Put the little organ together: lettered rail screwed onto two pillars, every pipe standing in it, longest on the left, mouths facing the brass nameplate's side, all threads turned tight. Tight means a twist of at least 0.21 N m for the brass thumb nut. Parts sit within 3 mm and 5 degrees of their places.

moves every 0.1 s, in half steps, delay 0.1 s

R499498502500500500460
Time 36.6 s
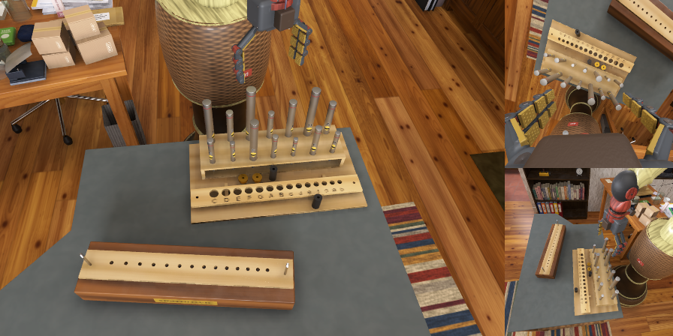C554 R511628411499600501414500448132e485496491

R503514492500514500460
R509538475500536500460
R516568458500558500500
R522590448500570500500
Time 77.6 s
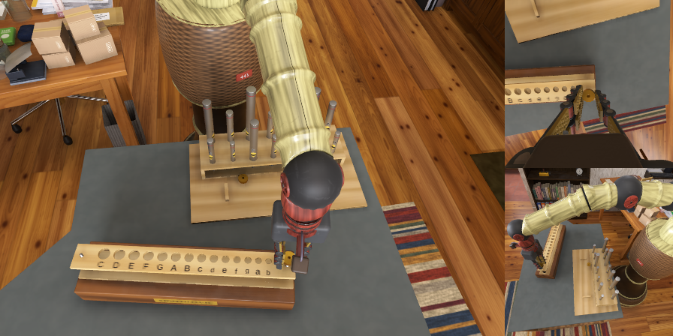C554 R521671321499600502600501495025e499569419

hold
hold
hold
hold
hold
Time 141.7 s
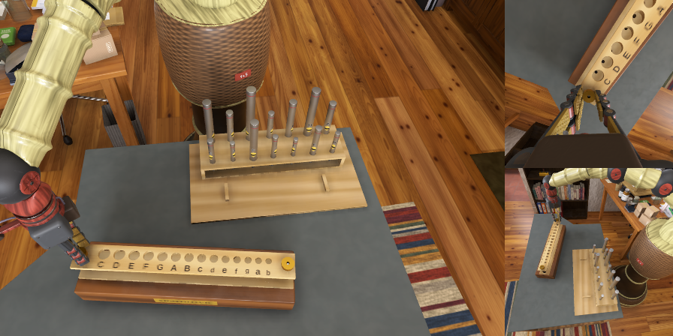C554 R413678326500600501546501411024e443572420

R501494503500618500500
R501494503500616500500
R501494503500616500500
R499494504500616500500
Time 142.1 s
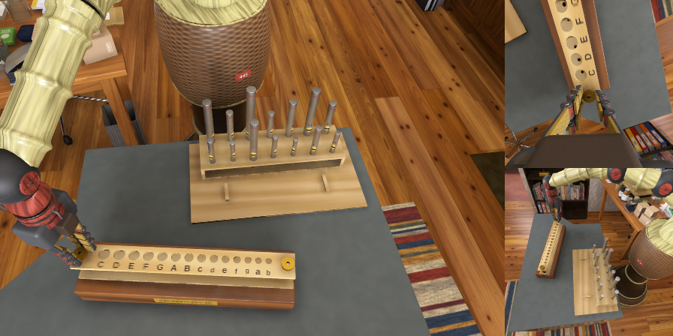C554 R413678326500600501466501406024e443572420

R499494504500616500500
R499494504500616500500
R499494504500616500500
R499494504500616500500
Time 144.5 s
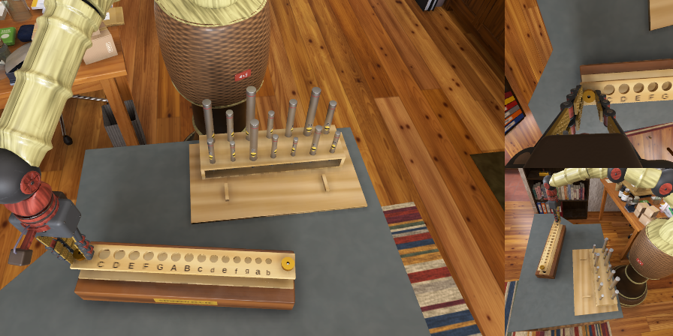C554 R413678326500600501600500493024e443571420

hold
hold
hold
hold
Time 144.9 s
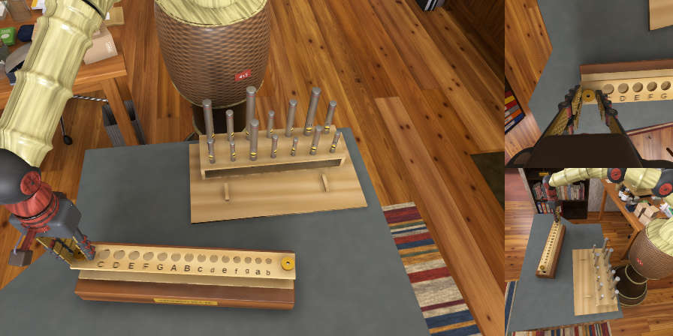C554 R413677325500600501600500493030e443571420

hold
R499496504498494499500
R501496506498456499500
R501494506500414500500
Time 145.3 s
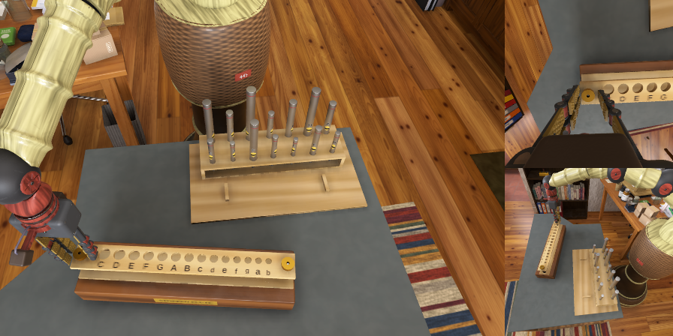C554 R413678325500600500600500498038e443571420

R501494506499390502500
R499494504499384502500
R499494504500384500500
R499494504500384500500
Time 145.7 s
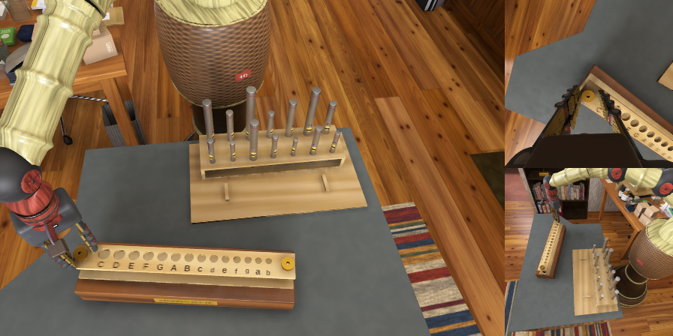C554 R413678326500600500580500560038e443570420

R499496504500384500500
R499496504500384500500
R501494503500384500500
R501496503500386500500
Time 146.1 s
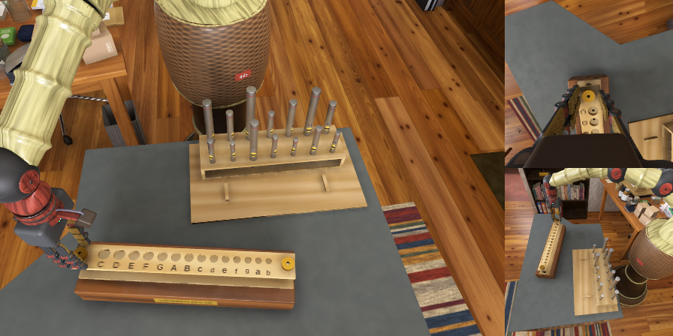C554 R413677326500600501500499600038e443571420

R501496506499386502500
R501496506499384502500
R501494503500384500500
R501494503500384500500
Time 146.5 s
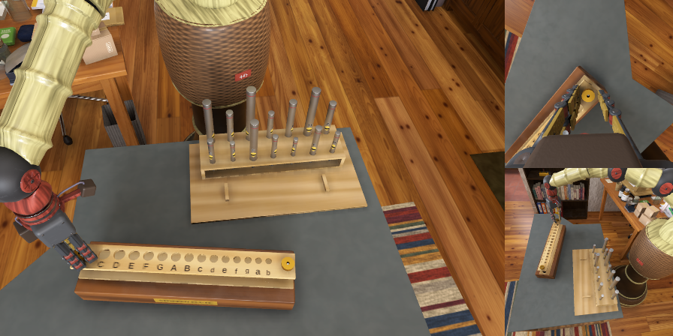C554 R413677326500600500427499568038e443570420

R501498503500384500500
R501496503500384500500
R501496503500386500500
R501494503499386502500
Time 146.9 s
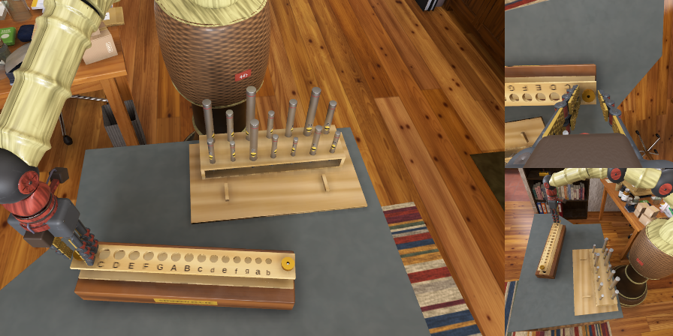C554 R413677326500600501400500502038e443571420

R502496504499384502500
R502496504500384500500
R502496504500384500500
R502496504500384500500
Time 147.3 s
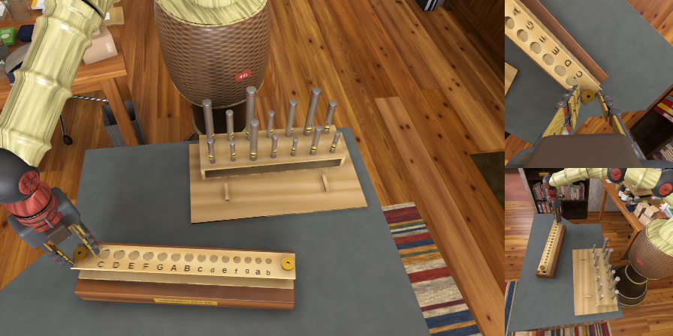C554 R413677325500600501438501422038e443572420

R502496504500384500500
R502496504500386500500
R501496506499386502500
R501496506497384501500
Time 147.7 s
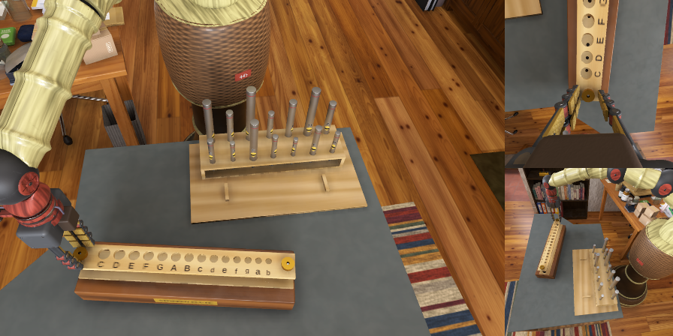C554 R413677325500600501515501401038e443572420

R502494504500384500500
R502494504500392500461
R502496504500430500500
hold
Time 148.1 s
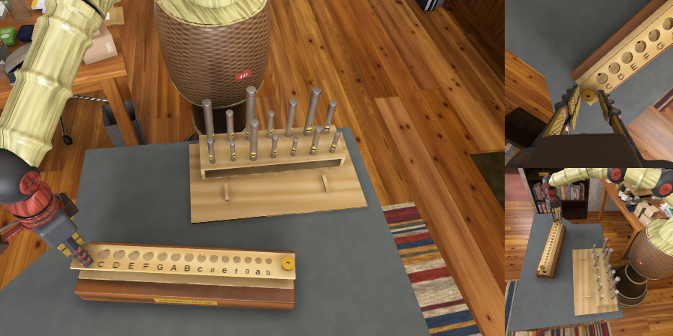C554 R413677325500600501580501440038e443571420

hold
hold
hold
hold
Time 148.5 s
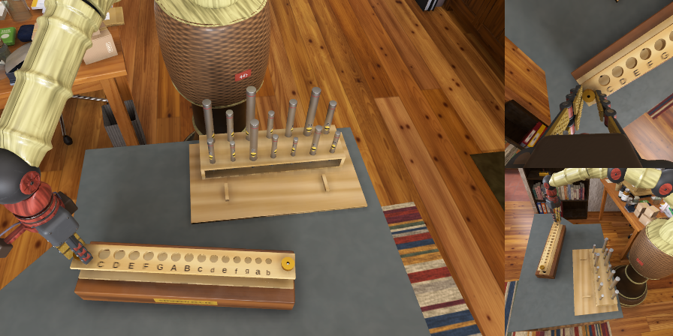C554 R413678326500600501583501444026e443571420

hold
R501494503
hold
R501494503500506500500
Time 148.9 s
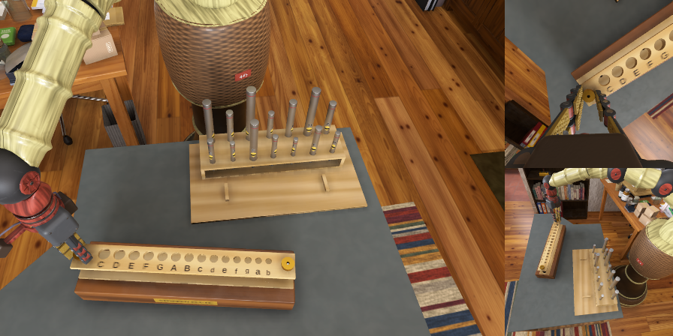C554 R413678326500600501583501444025e443571420

R501494503500544500500
R501494503499588502500
R501494503499612502500
R501494503500616500500
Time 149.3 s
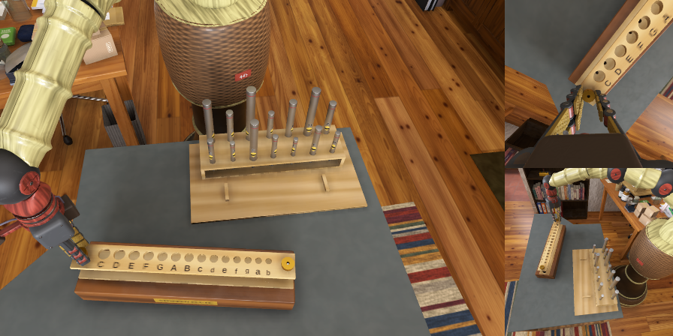C554 R413678326500600501554501416024e443572420

R501494503500614500500
R501494503500614500500
R499494504500616500500
R499494504500616500500
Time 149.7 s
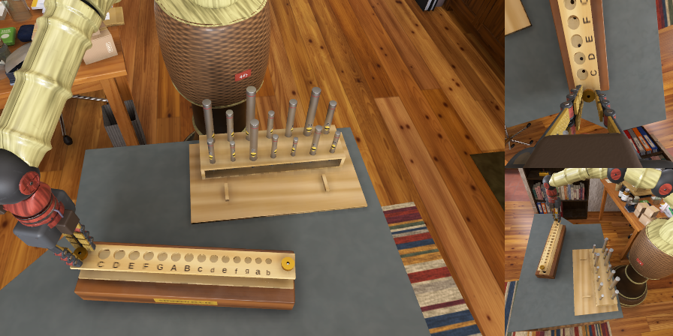C554 R413678325500600501475501403024e443572420

R499494504500616500500
R499494504500616500500
R499494504500616500500
R501494506500616500500
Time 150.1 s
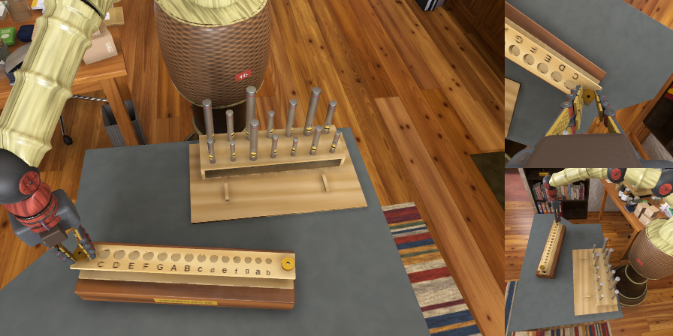C554 R413678326500600501417500444024e443571420

R501494506500616500500
R501494506500614500500
R501494506500614500500
R501494506500616500500
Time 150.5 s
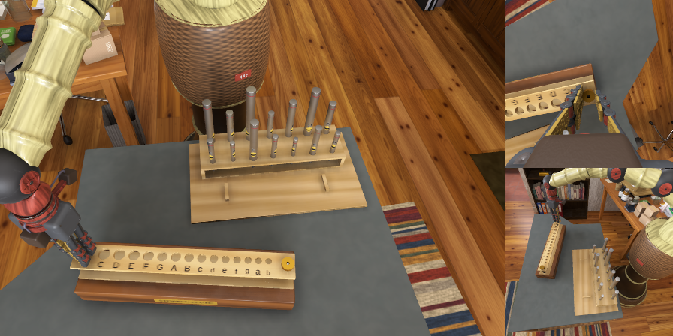C554 R413678326500600501405500532024e443571420

R501494506500616500500
R501494506500616500500
R501494506500616500500
R502494504500616500500
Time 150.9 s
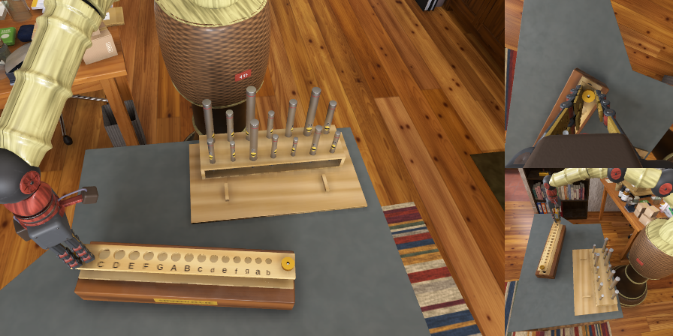C554 R413678326500600501450499586024e443571420

R502494504500616500500
R502494504498616499500
R502494504498616499500
R502494504500614500500
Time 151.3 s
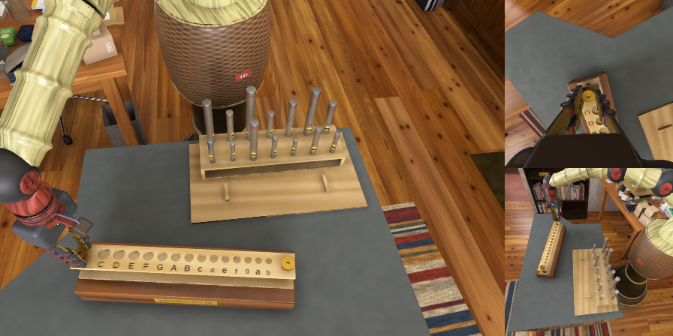C554 R413678326500600501539499592024e443571420

R502494504500614500500
R502494504500616500500
R502494504500616500500
R502494504500608500500
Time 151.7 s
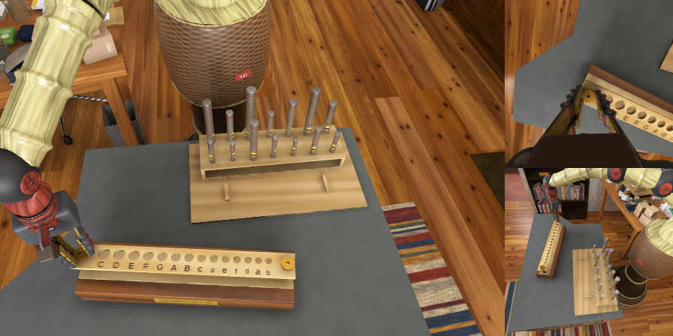C554 R413678326500600501594500534024e443571420

R502494504500570500500
R502494504500528500500
hold
hold
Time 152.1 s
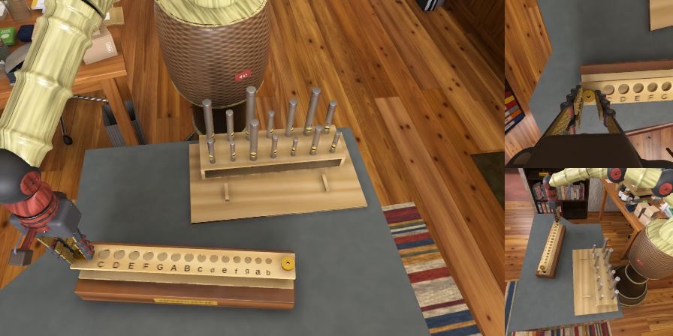C554 R413678326500600501600500493024e443571420

R502494504500500500514
hold
hold
hold
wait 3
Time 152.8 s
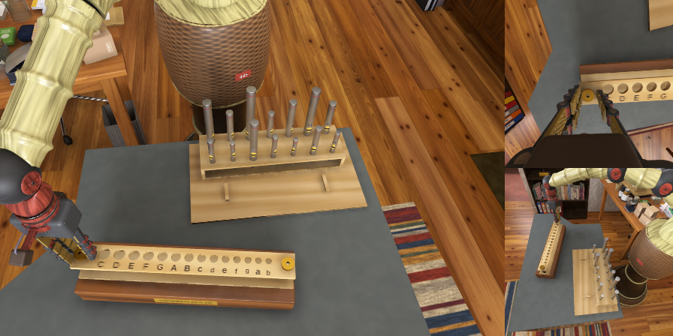C554 R413677325500600501600500493037e443571420

hold
R499496504500492500500
R499496504500454500500
R501494506500414500500
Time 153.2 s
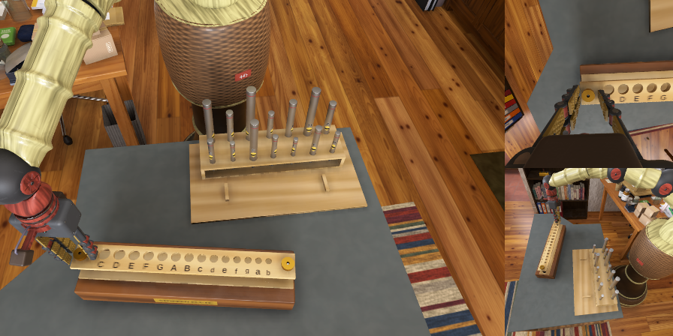C554 R413677326500600501600500498039e443571420

R501494506500392500500
R501494506498386499500
R501496506498386499500
R499496504499386502500
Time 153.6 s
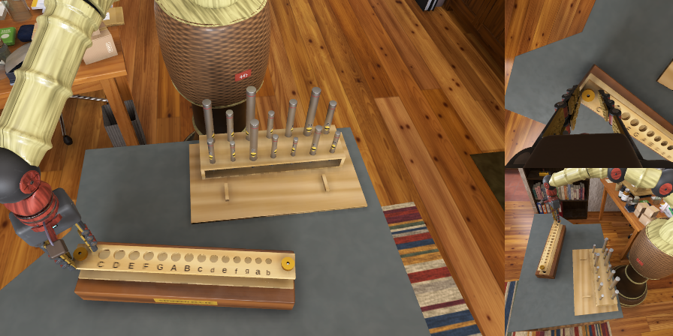C554 R413677326500600501580499560039e443571420

R501494503499386502500
R501494503500384500500
R499496504500386500500
R499496504500386500500
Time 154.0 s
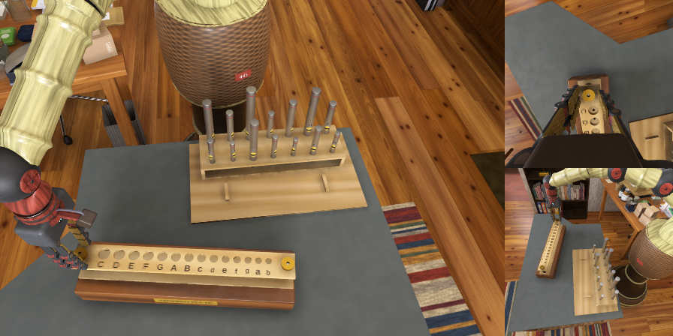C554 R413677326500600501511500599039e443571420

R499494504500386500500
R501494503500386500500
R501496503499386502500
R501496503499386502500
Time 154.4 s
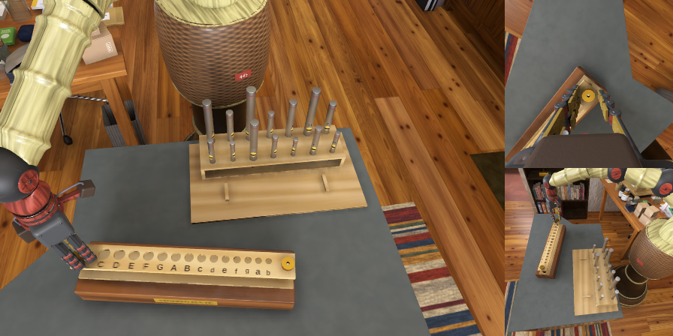C554 R413677326500600501436500576039e443571420

R501496503500386500500
R501496503500386500500
R501496503500386500500
R501496506500392500461
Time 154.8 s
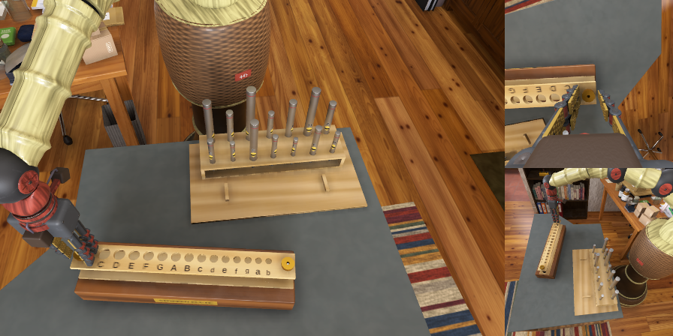C554 R412677325500600500400500496039e443571420

R502496504500430500500
hold
R502496504499496502500
hold
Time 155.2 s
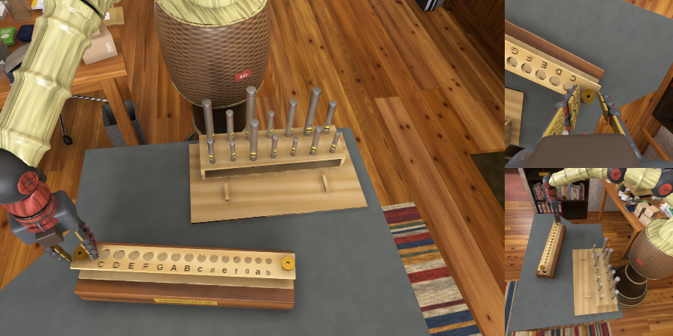C554 R413677325500600501410500456039e442572420

hold
hold
hold
hold
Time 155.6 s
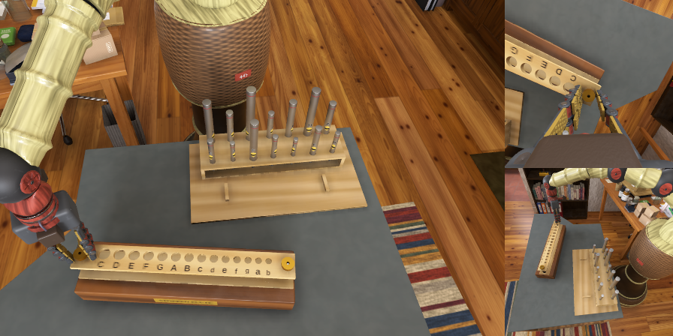C554 R413677326500600501410500456026e443571420

hold
hold
hold
R499494504500508500500
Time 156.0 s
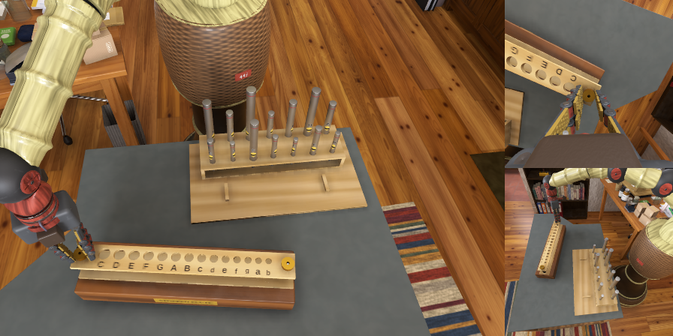C554 R413677326500600501410500456025e443571420

R499494504500542500500
R499494504500580500500
R499494504500602500500
R499494504498608499500
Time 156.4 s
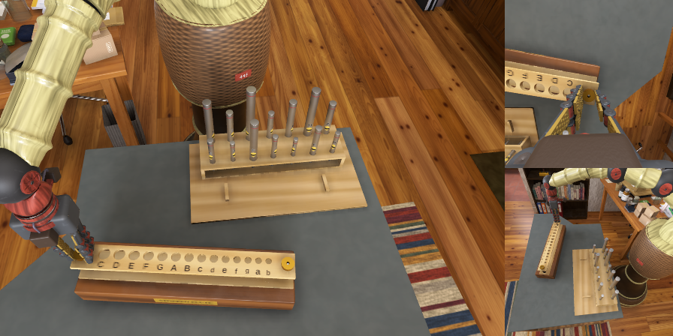C554 R413677326500600501400500492025e443571420

R499494504498608499500
R499494504500608500500
R501494506500608500500
R501494506498608499500
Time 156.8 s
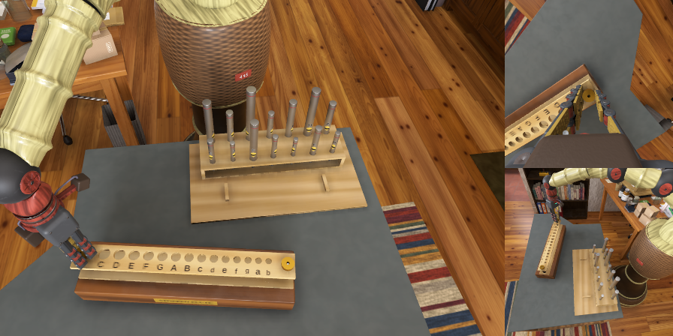C554 R413677326500600501422499563025e443571420

R501494506498606499500
R501494506498602499500
R501494506498584499500
R501494506498564499500
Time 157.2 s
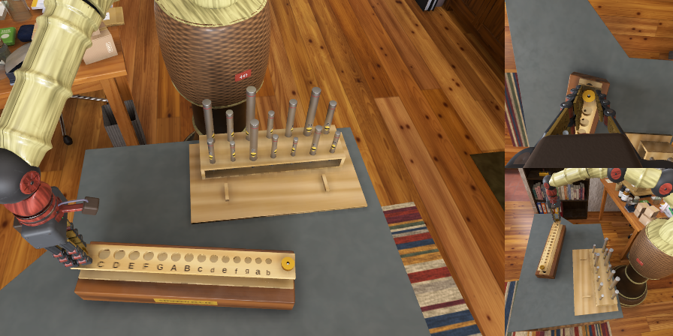C554 R413678326500600501485499599025e443571420

R501494506498552499500
R501494506500550500500
R501494506500550500500
R501494506500548500500
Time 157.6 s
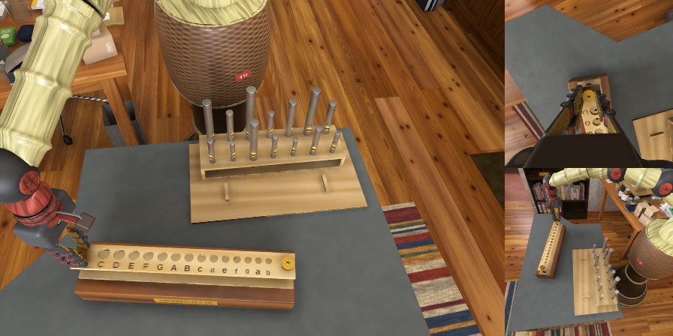C554 R413678326500600501523499597025e443571420

R501494506500548500500
R502494504500548500500
R502494504500538500500
R501496506500500500500
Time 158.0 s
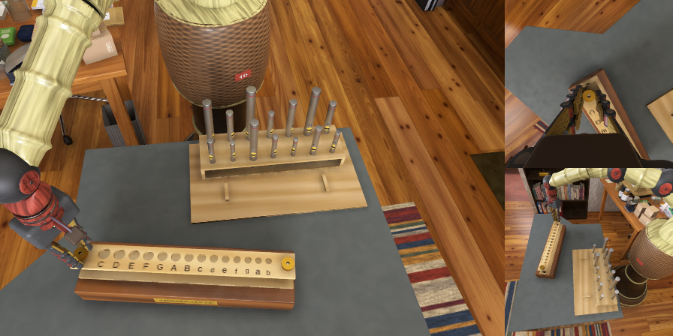C554 R413678326500600501553499585025e443571420

hold
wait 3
R501496506500498500514
hold
hold
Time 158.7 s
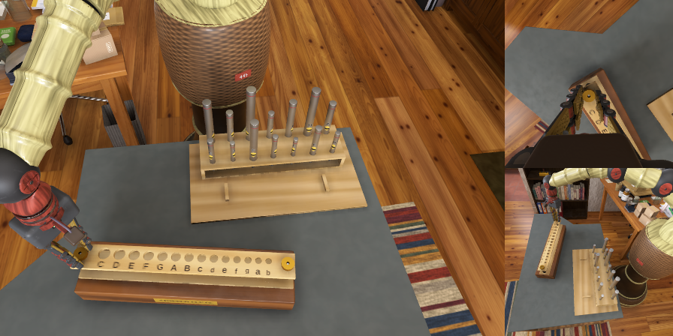C554 R413678326500600501551499586025e443571420

hold
hold
hold
hold
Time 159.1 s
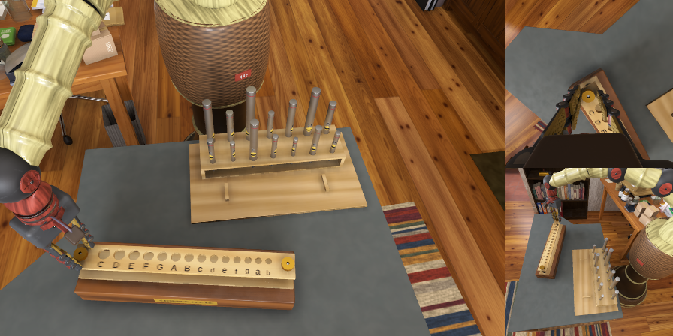C554 R413678326500600501550499587039e443571420

hold
R504458505
R508422510500500500497
R527408532499502502500
